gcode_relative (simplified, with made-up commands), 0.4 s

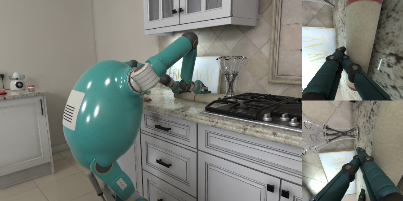R 676 -80 999, 97 8 -23, -23 -3 -97, 0, tips 0 20 144, 12 18 157, -12 16 157. L 637 80 953, 86 5 -52, -52 -2 -86, 0, tips 0 -26 140, 12 -26 158, -12 -20 157. Base. Camera -585 -1148 1242, 58 79 -19, 80 -60 -3

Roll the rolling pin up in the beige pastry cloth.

T1 G91 G1 X-17.5 Y-0.9 Z-10.5
T1 M100 (index) 0.0 2.0 -0.1
T1 M100 (middle) 0.0 0.9 0.2
T2 M100 (middle) 0.0 4.7 -1.4
